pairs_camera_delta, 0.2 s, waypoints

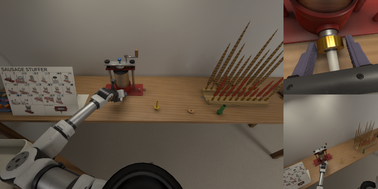R -142 1 816, 21 -1 98, 96 -19 -21, 52. Base. Camera 615, 0 -71 -70

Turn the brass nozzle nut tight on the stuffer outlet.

position x=-3 y=+0 z=+0 rotation rx=+0.0 ry=+14.4 rz=-14.5 | base forward=+0 left=+0 turn_left=+0.0
